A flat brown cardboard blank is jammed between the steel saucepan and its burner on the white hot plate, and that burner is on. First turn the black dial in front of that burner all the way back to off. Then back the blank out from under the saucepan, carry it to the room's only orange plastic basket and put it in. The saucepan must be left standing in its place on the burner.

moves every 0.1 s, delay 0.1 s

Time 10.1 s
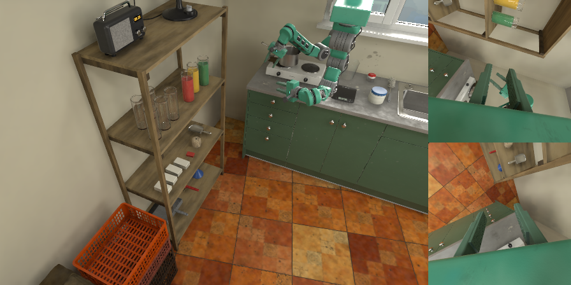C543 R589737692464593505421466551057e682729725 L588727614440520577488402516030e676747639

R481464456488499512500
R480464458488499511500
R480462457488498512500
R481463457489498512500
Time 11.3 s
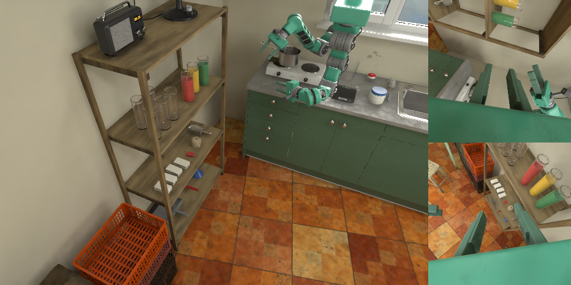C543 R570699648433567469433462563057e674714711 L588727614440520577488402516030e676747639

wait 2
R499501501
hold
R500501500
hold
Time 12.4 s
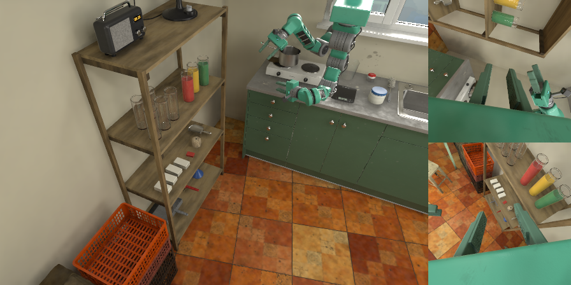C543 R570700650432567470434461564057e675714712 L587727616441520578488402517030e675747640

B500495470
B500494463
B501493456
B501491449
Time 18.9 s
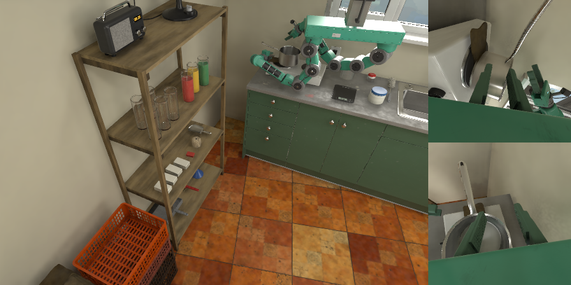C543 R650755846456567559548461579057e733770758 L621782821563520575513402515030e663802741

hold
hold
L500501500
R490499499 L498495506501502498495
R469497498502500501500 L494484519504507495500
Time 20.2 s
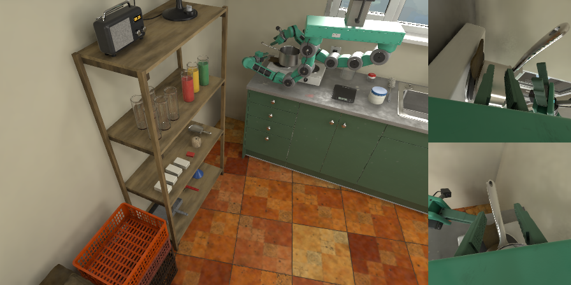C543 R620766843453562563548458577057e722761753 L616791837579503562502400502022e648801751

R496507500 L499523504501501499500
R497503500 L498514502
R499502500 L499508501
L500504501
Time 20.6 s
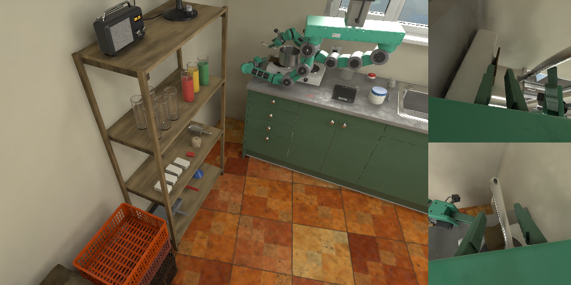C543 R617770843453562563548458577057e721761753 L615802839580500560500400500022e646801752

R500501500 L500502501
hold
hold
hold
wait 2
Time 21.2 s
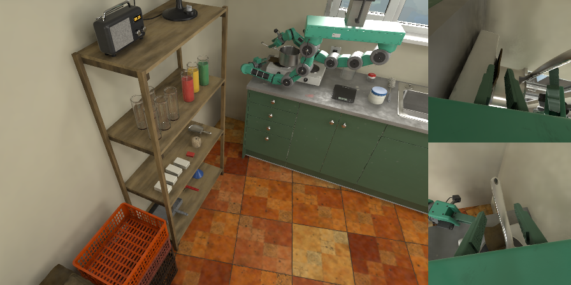C543 R617770843453562563548458577057e721761753 L615803839580500560500400500022e646801753

R500500499 L500500500500501500500
R499500499
R499500500501500500500
L500501500
hold
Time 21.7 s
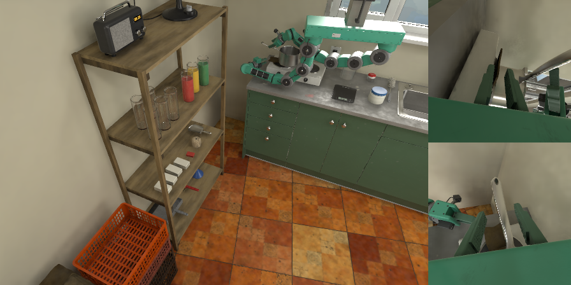C543 R617770843453562563548458577057e721761753 L615803839581500559500400500022e645801753

R499500501500500500493 L501500501
R494508509 L508500506
R488517519500500500489 L517500513500500500497
R486521523 L521500515
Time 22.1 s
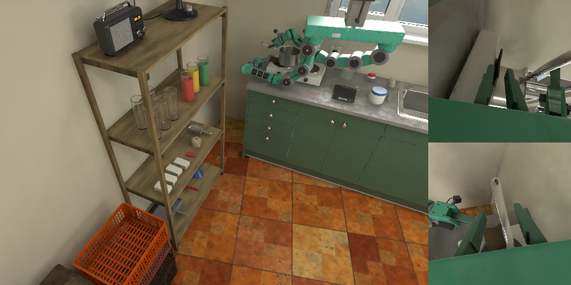C543 R616771844453561563548457577057e721760753 L616803840580500559500400500022e646801753

R488516520 L518500513
R492510511 L513500510
L510500507
L506500504
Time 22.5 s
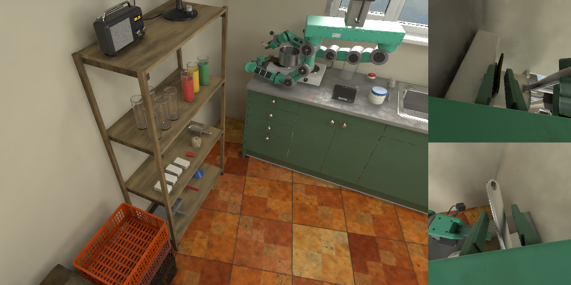C543 R611778852453562563548457577046e718747757 L624803846581500559500400500019e650802753

hold
hold
R500500501500500500460 L499500500500500500481
R500500501500500500460
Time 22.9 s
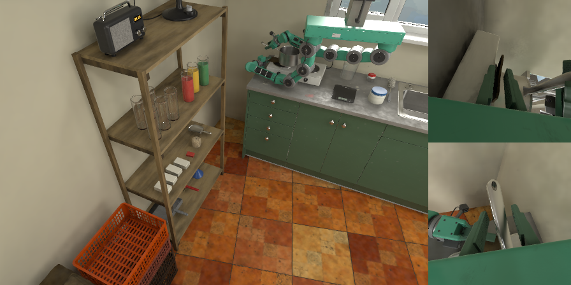C543 R611778852453561563548458577046e718748757 L625803847581500559500400500019e650802753

R500500500500500500460 L500500500
hold
hold
R500500500500500500460
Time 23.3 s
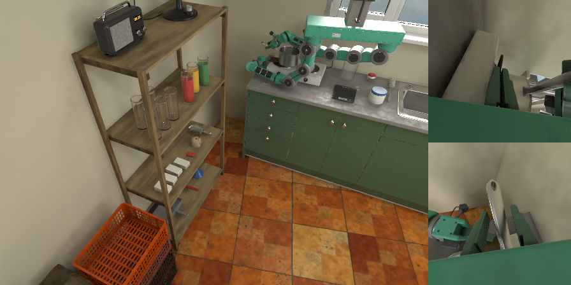C543 R611778852453561563548458577040e718747757 L625803847581500559500400500003e650802753

hold
hold
hold
hold
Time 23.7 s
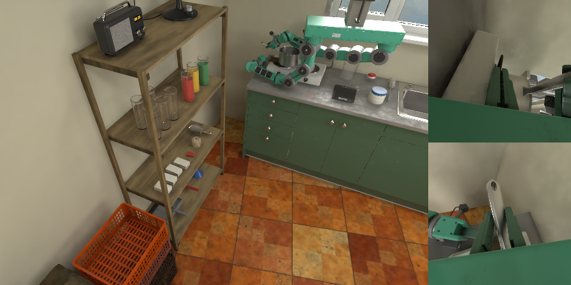C543 R611778852453561564548458577024e718747757 L625803847580500559500400500003e650802753

hold
hold
L495501502
L488501505
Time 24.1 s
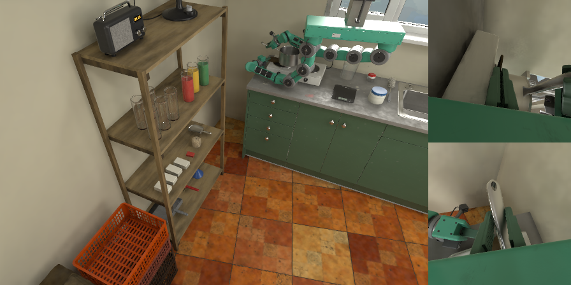C543 R611778852453561564548457577023e718747757 L625803847581500559500400500003e650802753

L479501510
L471501513
L466501516500499500500
L463501517
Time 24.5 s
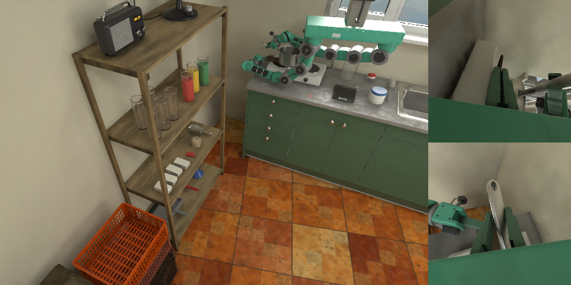C543 R611778852453561564548457577023e718747757 L614803852581500559500400500003e640798760

L461501518
L461501518
R500501500 L463501518
R500503500 L466501517
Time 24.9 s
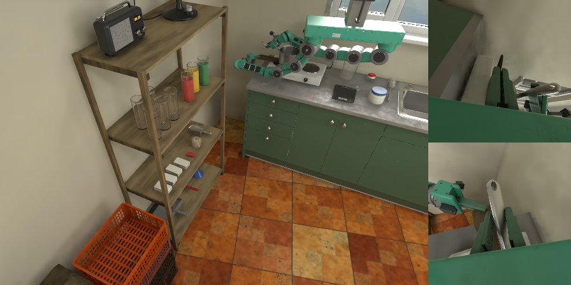C543 R611778852453561564548457577023e718748757 L599803859581500559500400500003e624787769

R501504499 L471500514
R501505499499500499525 L475500512
L481500508
R500500500 L488499505
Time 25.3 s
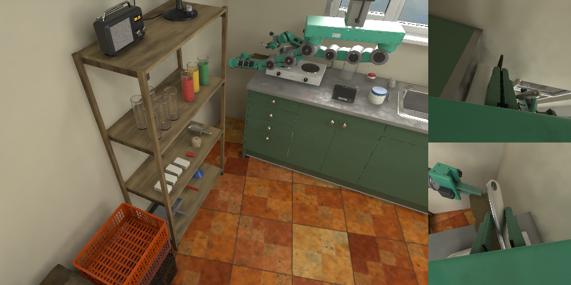C543 R611779852453561564548457577023e718748757 L588803864581499559500400500003e611772777

hold
L499500501
hold
hold
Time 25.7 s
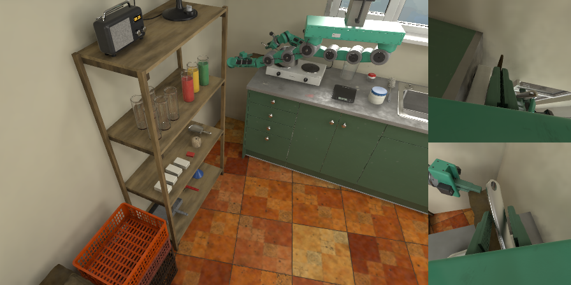C543 R611779852453562563548457577041e718747757 L587803865580500560500400500003e609768778

hold
hold
hold
R503496496500500500508 L496496495498498501500
R506491491 L492490490497495503500
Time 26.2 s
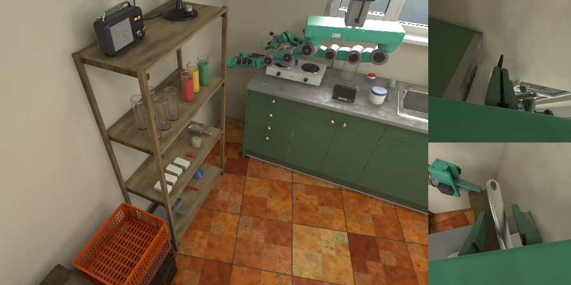C543 R611779852453562563548458577048e718749757 L587803865580500560500400500003e610771777

R508490488 L492489485496494503500
R508490489500500500512 L493488486496494503500
R512484489500502500500 L489483484495492504500e515523480
R519476485500504500516 L485477477492489506500e516523476
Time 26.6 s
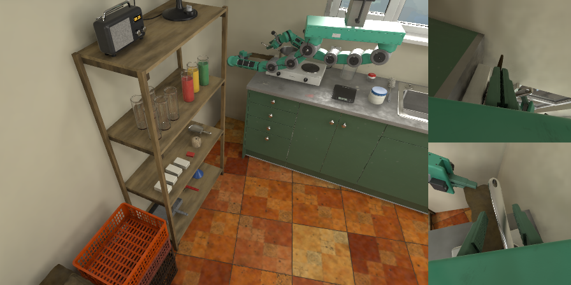C543 R614775848453562563548458577054e720756755 L584799860575507566504400506003e616780770

R524471481500506500500 L482476471491488506500e514518477
R525469482500506500500 L481474470491487507500
R527466484500508500500 L481473471491487507500
R531463486500510500500 L482473471491487507500
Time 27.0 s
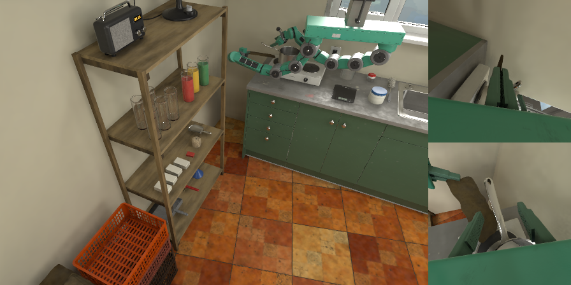C543 R625762840458561567554458573070e723765751 L575787847558525577512403522003e624789759

R524471489500509500500 L484476471490488507500
R511487496 L486478472490488507500
L489478472491487507500
L492480472491487507500
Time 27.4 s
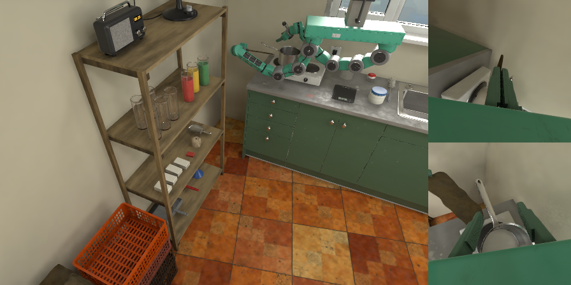C543 R633752837464561571561458567070e723765750 L569777834539542582516409538003e626789753

L495482472490487507500
L497483473490487507500
L499483473490487508500
L501485473490488507500
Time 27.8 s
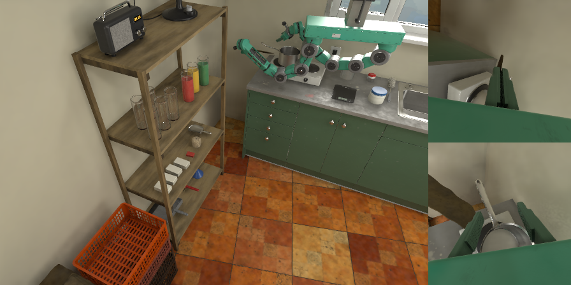C543 R633752837465561571561458567070e723765750 L567770824520554581516416552003e629789751

L501485472490487507500
L501485472490487507500
L501485472490487507500
L501484472491487507500
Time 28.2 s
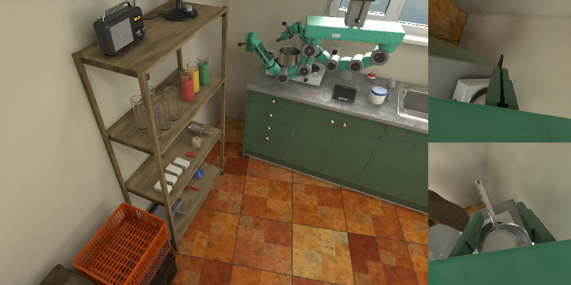C543 R633752837465561571561458567070e723765750 L568762810496568573512428568003e633788748

L500484472490487507500
Re500501500 L500484471490487507500e515485496
Re500502500 L501487478493490506500e515486496
L501495489
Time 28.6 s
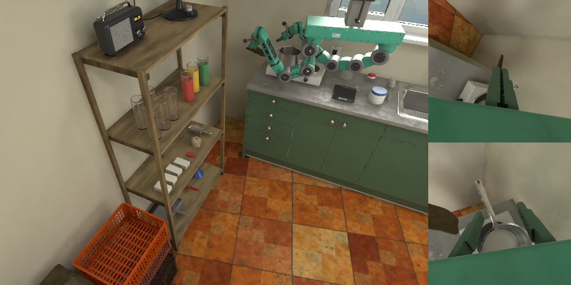C543 R633753837465561571561458567070e723765750 L568756800477575562506438578003e637785747

hold
L499499501
hold
hold
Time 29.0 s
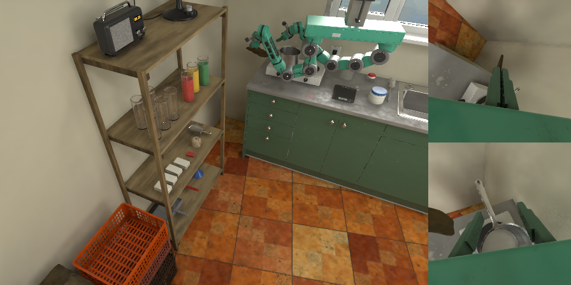C543 R633752837465561571561458567070e722765750 L568755797473576559504440580003e639783746

B499500501
B493502507
B483504517
L499500498499500500500 B471506529
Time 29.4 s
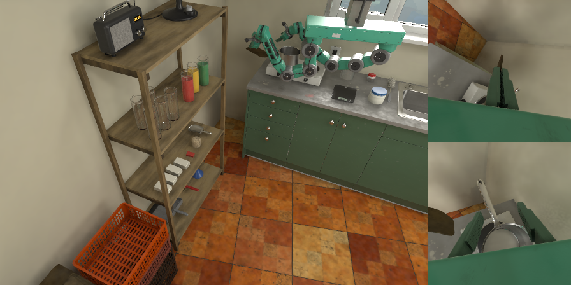C543 R631752834464561570560457568070e722765749 L567755794472576559503440580003e638783745

L499500497 B460508540
B451510549
B444512556
R500500499 B438512562
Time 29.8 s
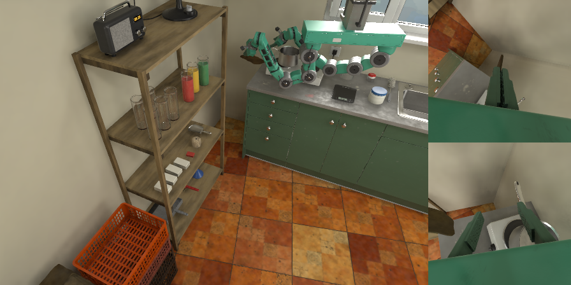C543 R606752799454561564549458576070e709765727 L550755749464577553491440580003e627783710

B436512564
B435512565
B436512564
B441511559
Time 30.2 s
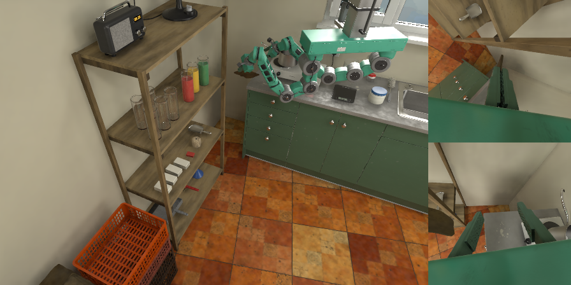C543 R586752754443561555536458583070e701765705 L539754695456577547478440577003e622783676

B447510553
B455509546
B463508538
B474506526
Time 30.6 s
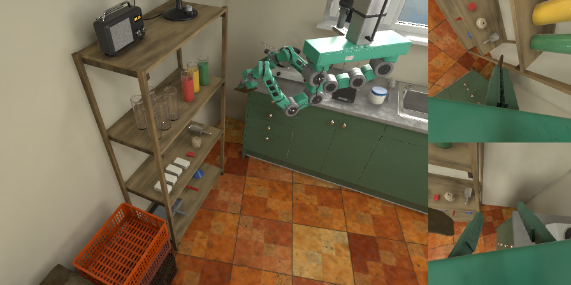C543 R575752711436561546522458588070e695765679 L537755646449577539466440573003e623783638

B486504514
B495502505
B498503501
B495507500
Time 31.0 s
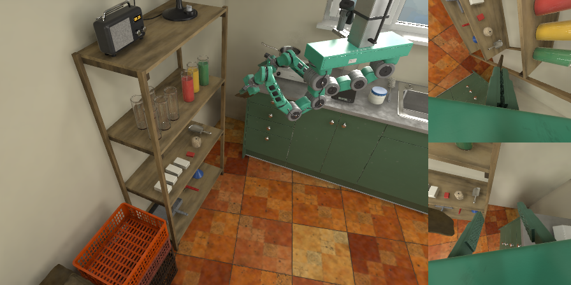C543 R573752701434561544519458589070e694765670 L537755634447577537464440571003e624783626

B491512501
B486517502
B483521503
B480525503
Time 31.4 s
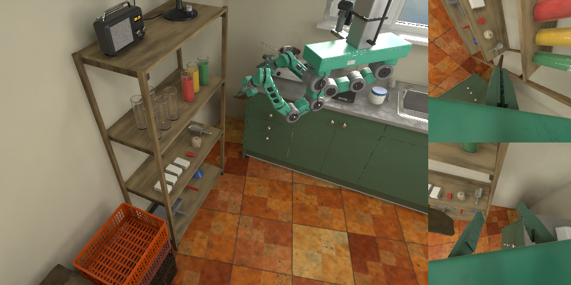C543 R569752695434561543519458589070e691765666 L533755628447577537463440571003e621783621

B477529503
B475532503
B472535504
B470538504
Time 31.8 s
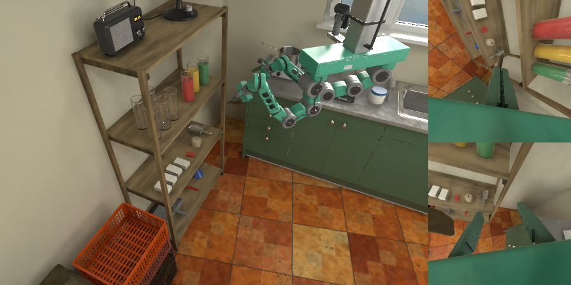C543 R559752680433561542518458589070e682765653 L524755612447577536463440571003e612783608

B467542504
B465545505
B462548505
B460550505
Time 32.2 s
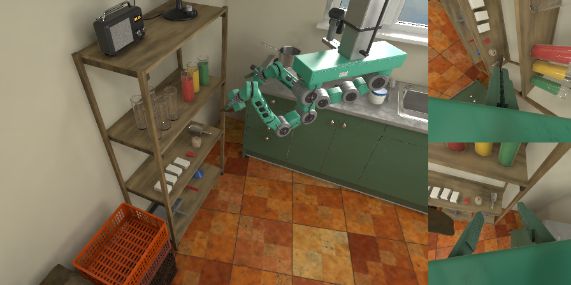C543 R543752655433561541516458589070e665765628 L509755587446577535461440570003e596783582

B459551506
B458553506
B456556506
B455557506
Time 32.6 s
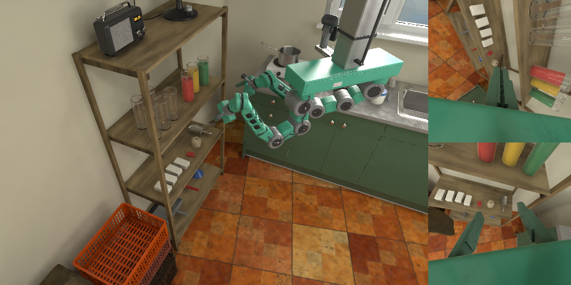C543 R526752628432561540515458589070e649765603 L494755560446577535460440570003e581783555

B454558506
B454559506
B453559507
B453559507
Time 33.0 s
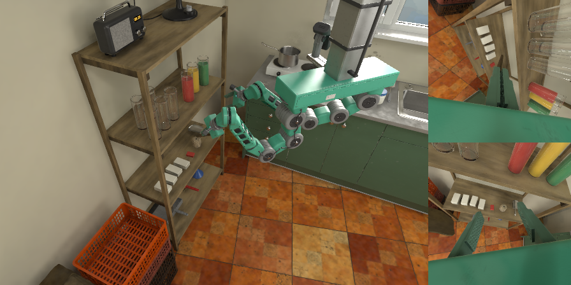C543 R508752598431561539513458590070e631765576 L477755529445577534459440569003e564783526

B454558506
B454558506
B455557506
B456556506
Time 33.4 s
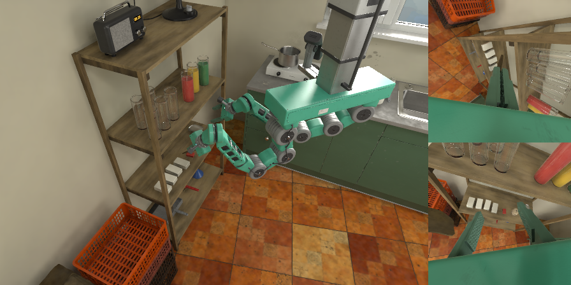C543 R493752572430561538512458590070e619765555 L463755502445577533458440568003e552783505

B457554506
B459551506
B460551505
B463547505
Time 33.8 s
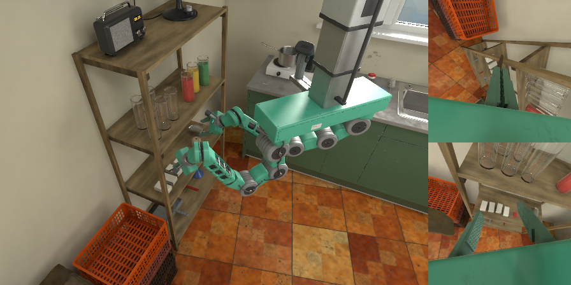C543 R478752543430561537510458590070e603765528 L449755473444577532457440568003e538783477

B464545505
B467542505
B469540504
B472535503
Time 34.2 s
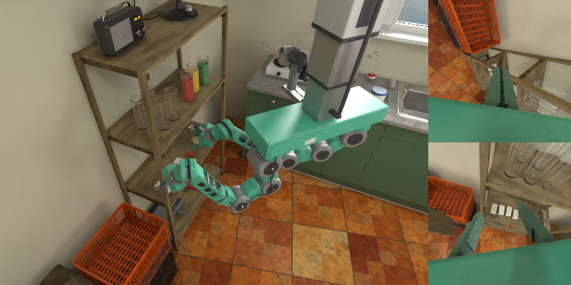C543 R466752520429561536509458590070e591765506 L438755449444577531456440567003e526783454

B475531503
B478528503
B481525503
B484521502
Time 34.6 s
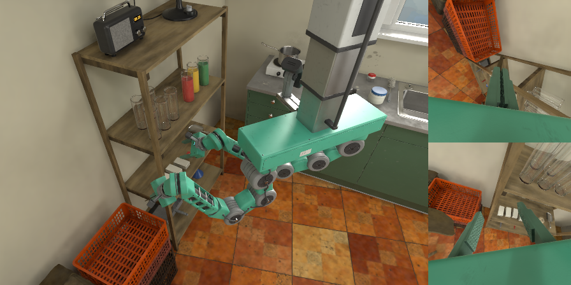C543 R457752504429561535508458590070e582765490 L430755433443577530455440567003e518783437

B487516502
B491512502
hold
hold
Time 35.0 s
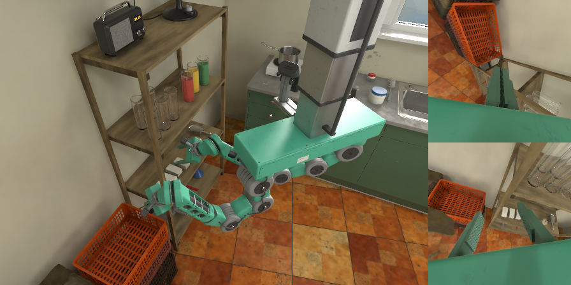C543 R453752495429561534507458590070e578765482 L426755425443577530455440566003e513783429

hold
hold
hold
hold
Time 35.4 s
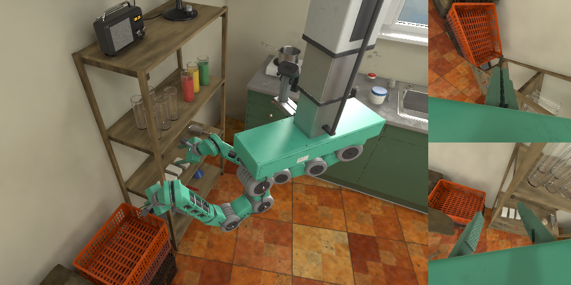C543 R453752496429561534507458590070e577765482 L426755425443577530455440566003e513783428

hold
Re500499500 L489516501501493500500e501513504
L477532502501485500500
L472539503501482501500
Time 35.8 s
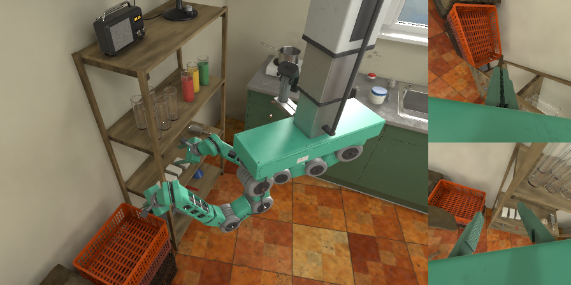C543 R453752496429561534507458590070e577765482 L422761425441577525448440561003e513788430

L472537502501482501500
L473539501501482501500
L473539501501482501500
L474538502501482501500
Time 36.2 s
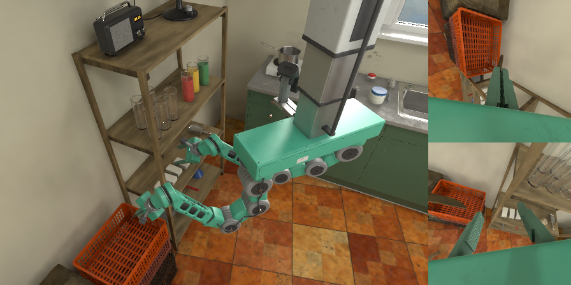C543 R453752496429561534507458590070e577765482 L412776426436576512436439546003e515795434

L473539502501482501500
L474540502501483501500
L475540501501484501500
L476542502501485501500
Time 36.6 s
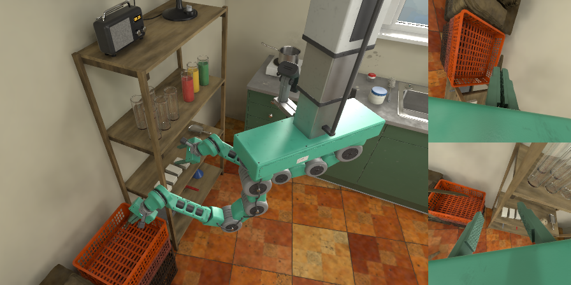C543 R453752496429561534507458590070e577765482 L399794426435575495426438526003e518801438

L476543502501486501500
L477544502501487501500
L477545502500488501500
L478545503500489500500
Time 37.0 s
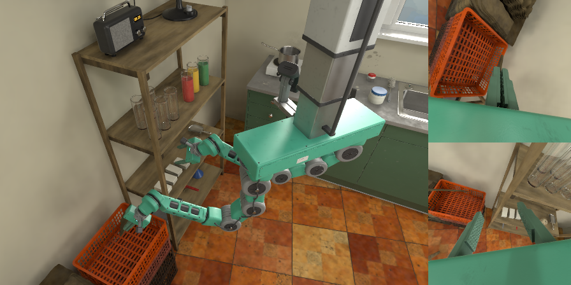C543 R453752496429561534507458590070e578765482 L390811427436575484423437512003e518802439

L479546503501490500500
L479546503501490501500
L480546503501490501500
L484537503501492501500
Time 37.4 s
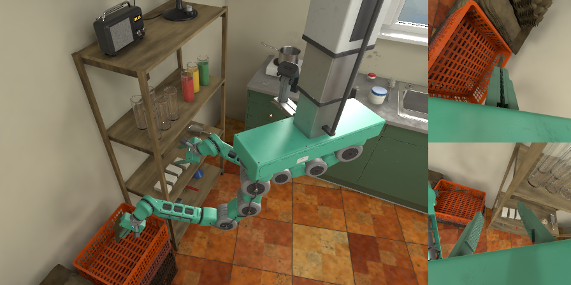C543 R453752496429561534507458590070e578765482 L380833428439575474423437499003e512801441

L488526502501495501500
L493517501500497500500
L496510501500498500500
L497504501
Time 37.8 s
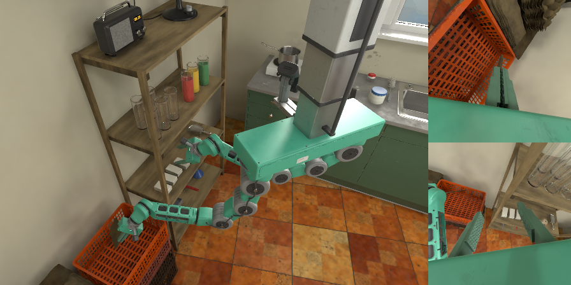C543 R453752496429561534507458590070e578765482 L377841428440575471423436494003e509801442

L498503500
hold
hold
hold
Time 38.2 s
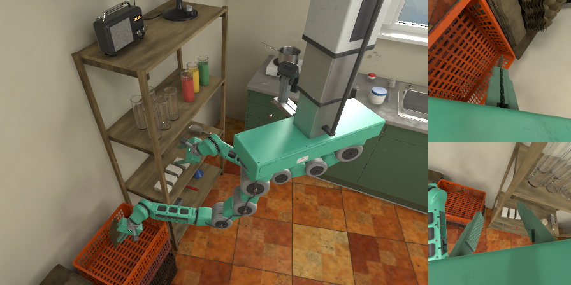C543 R453752496429561534507458590070e578765482 L376841428440575471423436494003e508800442

L500520501
L499541501
L500551501
L499547501
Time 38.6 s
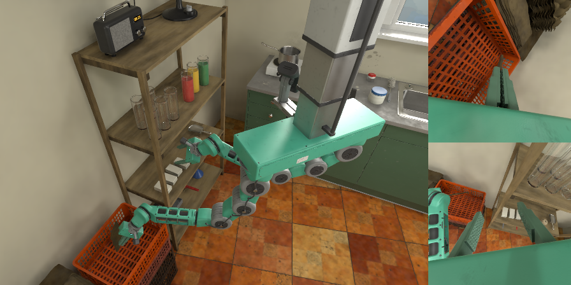C543 R453752496429561534507458590070e578765482 L376855429441575471423437494003e508801442

L499543501
L500540501
L500537501
L501535500
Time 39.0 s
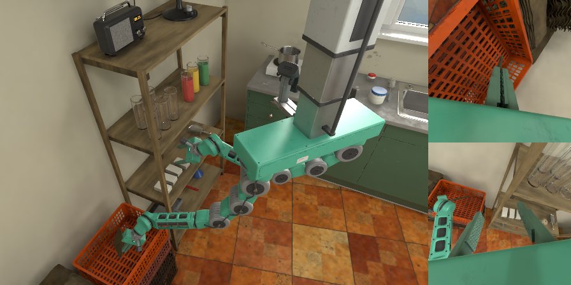C543 R453752496429561534507458590070e578765482 L376873429440575471423436494003e504800442

L500528500
L500519500
L500511500
hold
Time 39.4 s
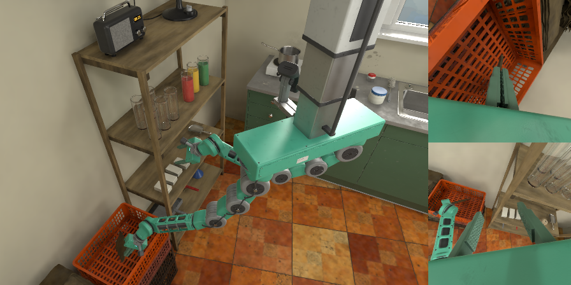C543 R453752496429561534507458590070e578765482 L375881429440575471423436494003e501799442

hold
hold
L500499500500499500534
hold
L500500501500500500500
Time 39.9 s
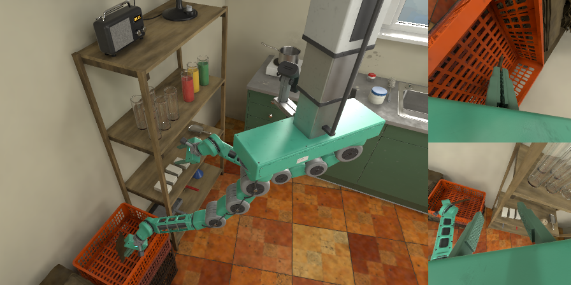C543 R453752496429561534507458590070e578765482 L376882429441575471423436493003e501798443

hold
L500500500
hold
hold
